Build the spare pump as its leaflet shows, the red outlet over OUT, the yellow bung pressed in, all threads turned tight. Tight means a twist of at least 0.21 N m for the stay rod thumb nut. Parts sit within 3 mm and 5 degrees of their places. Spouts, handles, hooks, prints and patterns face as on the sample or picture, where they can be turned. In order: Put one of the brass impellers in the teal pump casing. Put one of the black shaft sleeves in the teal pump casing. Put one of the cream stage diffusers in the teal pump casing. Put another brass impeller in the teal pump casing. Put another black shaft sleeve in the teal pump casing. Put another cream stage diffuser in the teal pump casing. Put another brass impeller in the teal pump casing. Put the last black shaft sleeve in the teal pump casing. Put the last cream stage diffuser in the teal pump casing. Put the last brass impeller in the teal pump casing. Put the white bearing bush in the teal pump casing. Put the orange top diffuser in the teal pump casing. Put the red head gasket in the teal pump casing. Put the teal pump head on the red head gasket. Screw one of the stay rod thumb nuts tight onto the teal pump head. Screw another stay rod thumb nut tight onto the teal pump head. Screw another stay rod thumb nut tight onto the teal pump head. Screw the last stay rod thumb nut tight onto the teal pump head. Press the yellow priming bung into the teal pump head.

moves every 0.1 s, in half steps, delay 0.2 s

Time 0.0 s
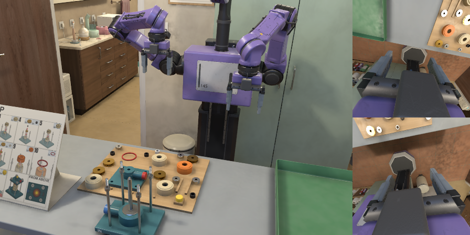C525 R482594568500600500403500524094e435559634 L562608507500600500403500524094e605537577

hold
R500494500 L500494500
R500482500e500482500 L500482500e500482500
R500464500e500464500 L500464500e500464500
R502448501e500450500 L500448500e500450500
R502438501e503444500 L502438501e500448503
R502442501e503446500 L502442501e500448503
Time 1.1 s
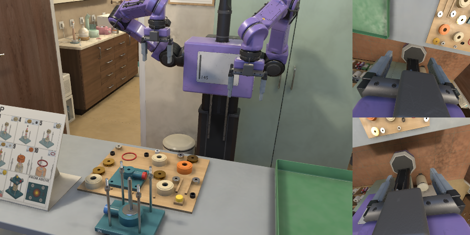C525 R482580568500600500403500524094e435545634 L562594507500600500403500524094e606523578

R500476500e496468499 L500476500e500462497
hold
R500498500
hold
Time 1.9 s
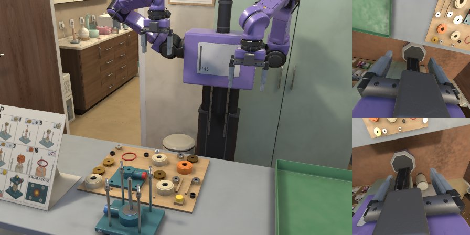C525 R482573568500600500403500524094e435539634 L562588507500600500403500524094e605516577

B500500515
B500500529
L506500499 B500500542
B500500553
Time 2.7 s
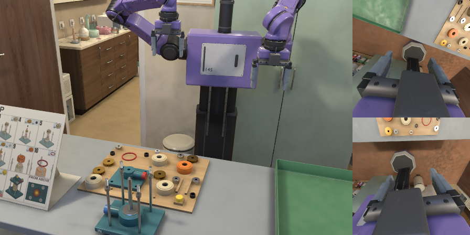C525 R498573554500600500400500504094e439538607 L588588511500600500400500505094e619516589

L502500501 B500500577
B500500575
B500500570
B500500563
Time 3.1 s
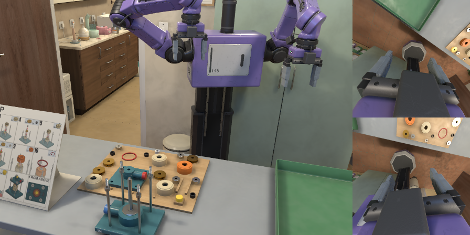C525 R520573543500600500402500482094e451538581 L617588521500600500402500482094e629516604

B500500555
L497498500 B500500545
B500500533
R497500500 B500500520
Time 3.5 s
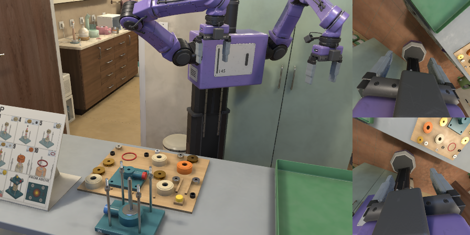C525 R538573538499600500407499464094e462538564 L638588534500600500407500464094e634516617

L497498498 B501500508
R496500499 B509500501
L495500496 B522500499
R500502493 L500504493 B536500499
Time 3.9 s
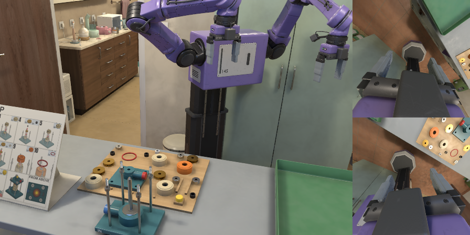C525 R544573537500600500409499459094e466538559 L644587538500600500409500459094e636516619

B548500499
B557500500
B561500500
B560500500
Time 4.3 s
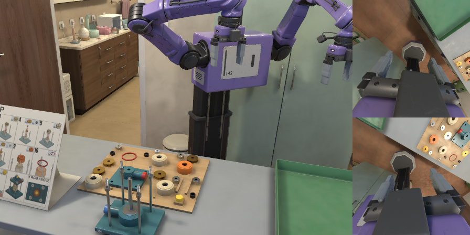C525 R550573522500600499409500459094e473539542 L650587522500600500409500460094e643516601

B555500500
B547500500
B535500500
B522500500
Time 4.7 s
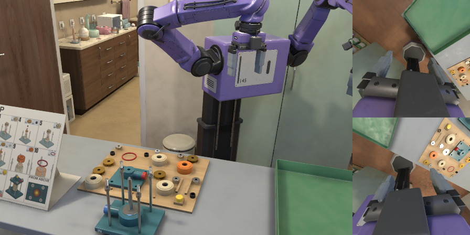C525 R560574498500600500409500459094e483538520 L660588498500600500409500460094e653516579

hold
B500500496
B498500489
B500500482
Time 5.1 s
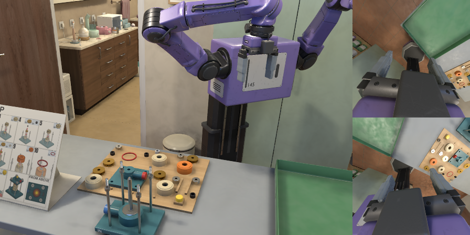C525 R564574490499600500409500459094e485538515 L664588491500600501409500460094e655516574

B500500475
B500500469
R500500497 B500500463
R496498505 L496496502 B500500457
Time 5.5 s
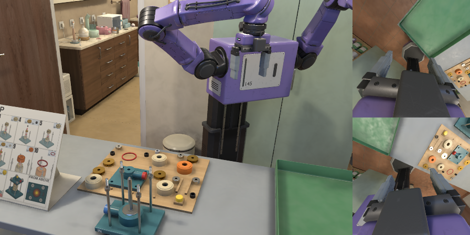C525 R557573492500600500406499465094e479538522 L657588487500600500406500465094e653516569

B500500451
B500500446
L498502499 B500500442
B500500437
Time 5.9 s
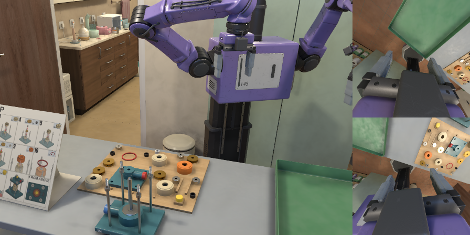C525 R543573497500600500402500478094e470539537 L641587478500600500402500478094e648516558

B500500432
R498498503 B500500428
B500500424
B500500421
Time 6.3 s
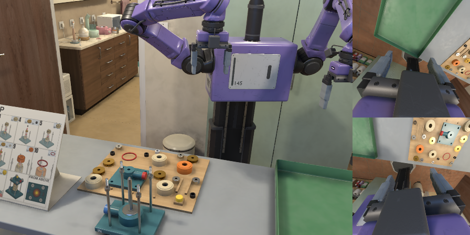C525 R525573505500600500400500497094e460539560 L617588467500600500400500497094e639516545

B500500419
L500500500 B500500418
B500500416
L499498502 B500500415
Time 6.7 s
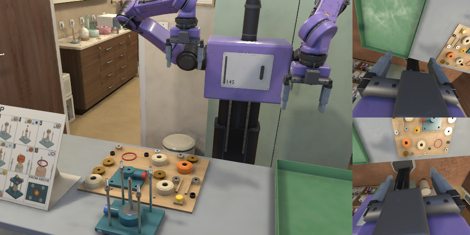C525 R504573520500600500402500521094e455539589 L585588462500600500402500521094e625516531

B500500414
B500500414
B500500415
B500500416
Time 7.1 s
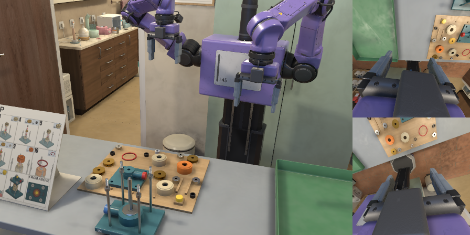C525 R487573542500600500411500545094e457539621 L551587465500600500411500545094e607516522

B500500418
B500500420
B500500423
B500500426
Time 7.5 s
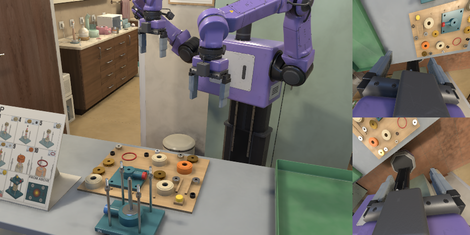C525 R477573566500600500425500566094e466539650 L519587476500600500425500566094e588516517

B500500430
B500500434
R501500498 L501500498 B500500438
B500500443
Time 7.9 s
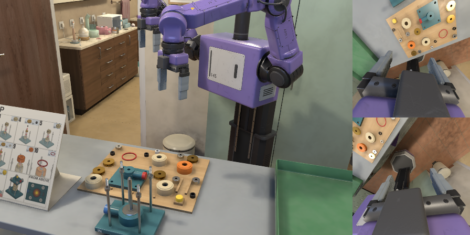C525 R472573589500600500441500580094e480539672 L494587491500600500441500581094e571516517

L501500498 B500500449
B500500455
B500500461
L502500497 B500500466
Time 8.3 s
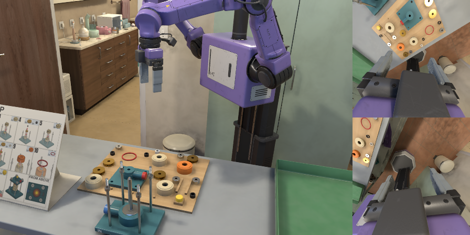C525 R473573606500600500455500589094e493539687 L478587507500600500455500589094e558516519

B500500472
B500500479
R500500497 L501500498 B500500486
B500500493
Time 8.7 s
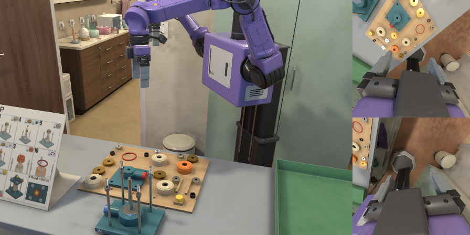C525 R474573616500600500464500593094e502539694 L470587516500600500464500593094e552516521

hold
L501500498
hold
hold
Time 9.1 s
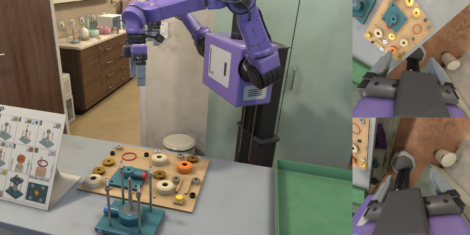C525 R474573618500600500465500594094e503539694 L468587518500600500466500594094e551516521

hold
hold
L505506504501502498500
L513524512504506491500e493506485
L530546527508512481500e486514468
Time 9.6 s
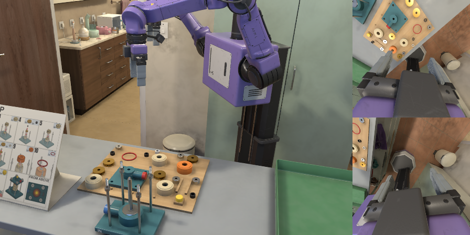C525 R474573618500600500465500594094e503538694 L469588518500600500466500594094e551516521

L547570541514518473500e479524448
L567584553519526467500e475534428
L585588564522534462500e471548413
L599582568522542462500e472562401
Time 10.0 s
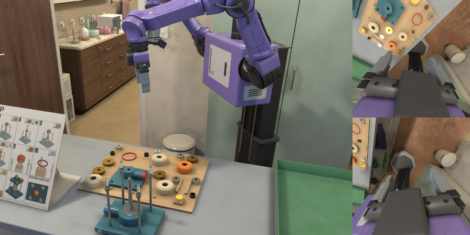C525 R474573618500600500465500594094e503538694 L476598525515599507475497597094e548519513

L607568567525548466500e477578392
L608550558526552474500e485592383
L603532542526552484500e496604382
L589518520522548496500e512614383
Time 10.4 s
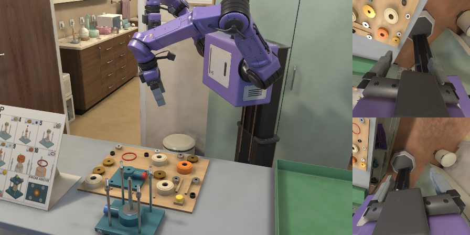C525 R474573618500600500465500594094e503539694 L494611537538592513501485599094e544532495

L573510498519542508500e528620392
L555504478515532521500e546620402
L541500460508522530500e562614414
L527498445502512536500e570602430
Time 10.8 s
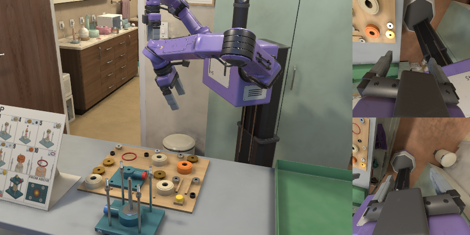C525 R474573618500600500465500594094e503539694 L508614539539591513528474592094e548552475

L518498434493504537500e579588441
L513498428489498536500e578574457
L510496428485492534500e577556469
L508496434485490528500e567542479
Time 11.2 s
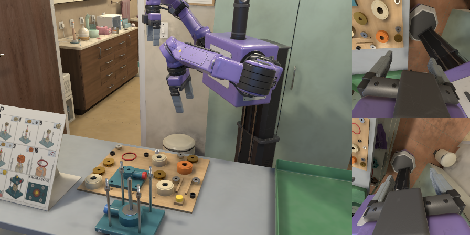C525 R474573618500600500465500594094e503539694 L512614528518598510538484591094e562569464

L506496443485490524500e557532486
L506496457488492516500e540522492
L504498474491494509500
hold
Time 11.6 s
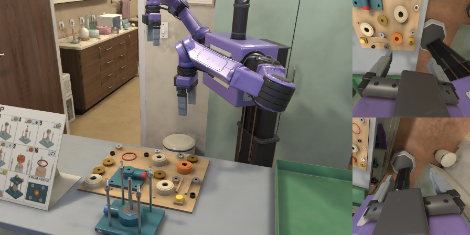C525 R474573618500600500465500594094e503539694 L514613517502600502534497594094e573576461

L500500497
L497500500499500502500
hold
L500500500
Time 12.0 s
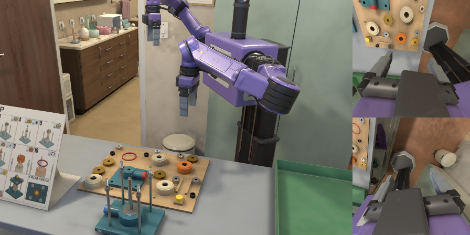C525 R474573618500600500465500594094e503538694 L514613516500600500532500595094e574576460

L504506501500502500460
L508532503501506498500
L511562508501514498500
L517592510500520500500
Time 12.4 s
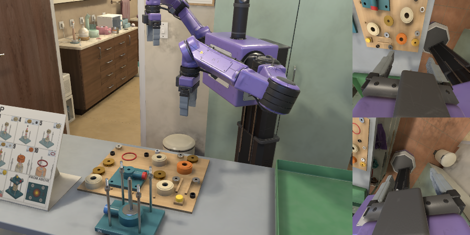C525 R474573618500600500465500594094e503538694 L514614516500600500534500594055e575576460

L521608512500524500500e521544498
L523616512500526500500e520546500
L522618514500528500500e517546500
L519616511500526500500e513542502
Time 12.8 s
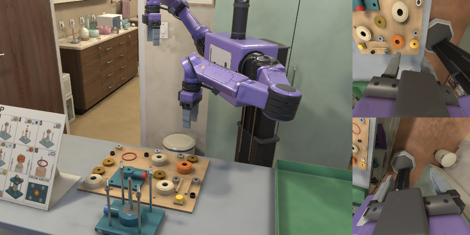C525 R474573618500600500465500594094e503539694 L517632518500600500546500589054e578583460

L517610510500526500500e510538503
L510594507500522500500e505536504
L505576504500516503500
L502546501500510503500
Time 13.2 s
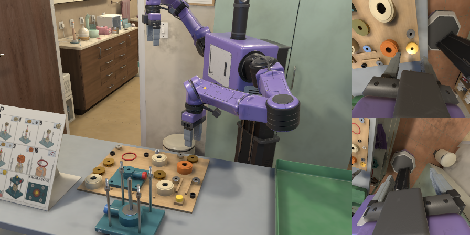C525 R474573618500600500465500594094e503539694 L520652520501600500559499580054e579591461

hold
hold
hold
hold
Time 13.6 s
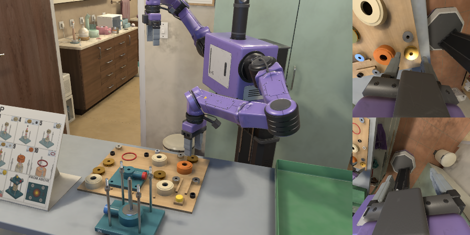C525 R474573618500600500465500594094e503539694 L521658520500600500563500578054e580593461

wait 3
L499500502500484500500
L497500500498470499500
L497504500498460499500
L500510500500460500500
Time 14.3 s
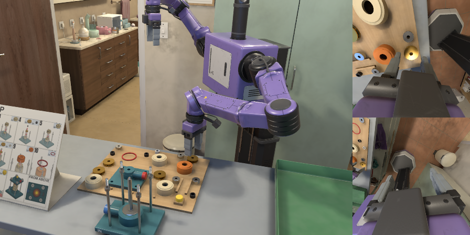C525 R474573618500600500465500594094e503539694 L521658520500600500557500582054e579593461

L502522501500472500500
L500534500
L500540500
L500536500
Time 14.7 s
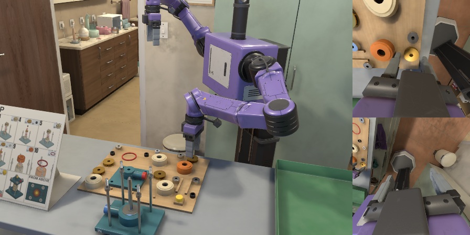C525 R474573618500600500465500594094e503539694 L520661520500600500540500591054e579593461

L500524500
hold
hold
hold
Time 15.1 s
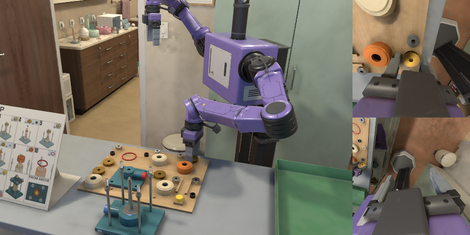C525 R474573618500600500465500594094e503539694 L520666520500600500540500592054e578595461

L500500500500500500483
hold
hold
hold
L500494500
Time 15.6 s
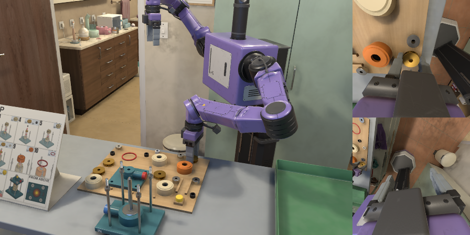C525 R474573618500600500465500594094e503539694 L520666520500600500540500592043e578595461

L500470500500500500492
L498438499
L492412487e512472494
L484400471
L469410443501500498500
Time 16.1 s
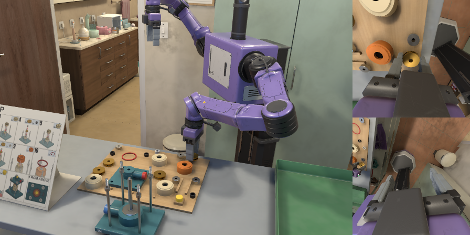C525 R474573618500600500465500594094e503539694 L520660520500600500540500592043e579592461

L457424422501498498500
L448438408
L444444403500498500500
L442446402499498502500
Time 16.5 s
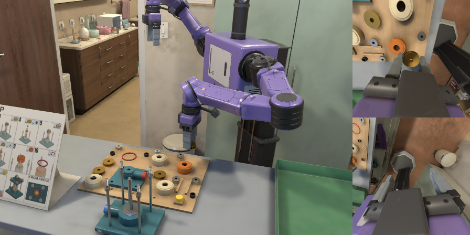C525 R474573618500600500465500594094e503539694 L515644510501600500540499592043e582586460

L444446403
L444446403499498502500e484498501
L446448404500496500500e474498501
L446450404
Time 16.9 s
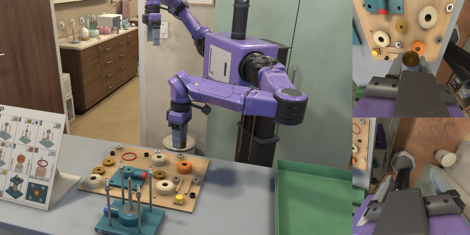C525 R474573618500600500465500594094e503539694 L505635492500600500539499592043e582584460

L444448403
L444446403499498502500
L444448403
L442456402497498500500
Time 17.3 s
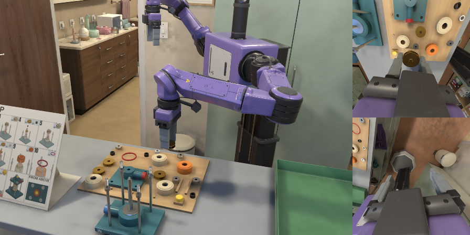C525 R474573618500600500465500594094e503538694 L495626475501600501537499593043e575582460

L442466399497498500500e436498513
L440480395
L438494394497496500500
L439502397
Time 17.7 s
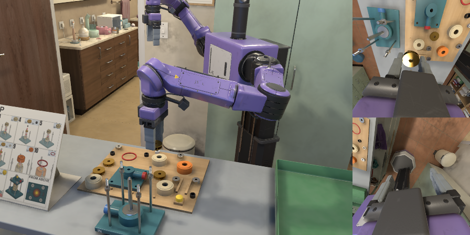C525 R474573618500600500465500594094e503539694 L485618457501600501536499593043e565581462

L442506402
L454516423497498500500
L466524444
L482522467
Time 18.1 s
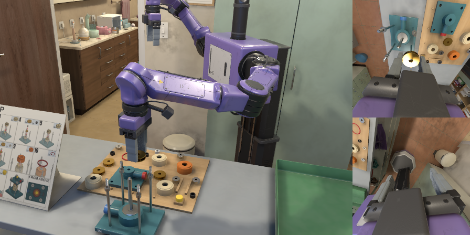C525 R474573618500600500465499594094e503539694 L474618439501600501535498594043e549580468

hold
hold
hold
hold
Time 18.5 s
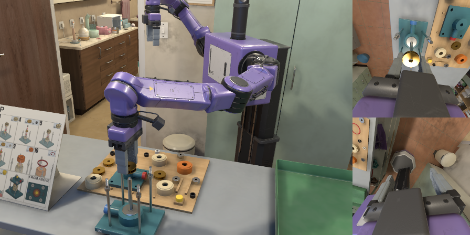C525 R474573618500600500465500594094e503539694 L471622433501600500534499594043e545580470

hold
hold
L502500504
L505502504
L505514504
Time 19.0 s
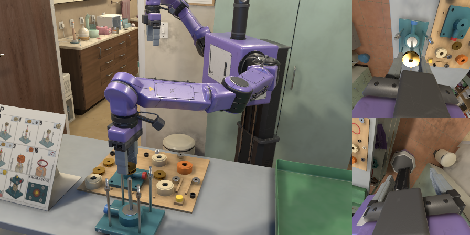C525 R474573618500600500465500594094e503539694 L471622433501600500534500594043e545580470

L503526502502498501500
L502532501e507520497
L500530500
L500524500
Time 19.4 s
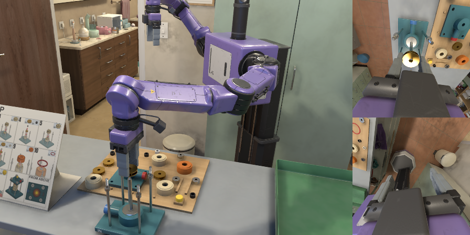C525 R474573618500600500465500594094e503539694 L472625434500600500534499594043e547582469

L500520500
L500520500
L500526500
L502536501
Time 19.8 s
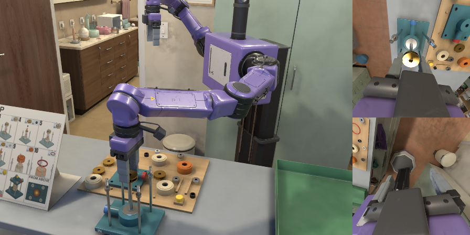C525 R474573618500600500465500594094e503538694 L472630433500600501534499594043e547584469

L500544500
L500554500
L500562500
L500560500e502526504
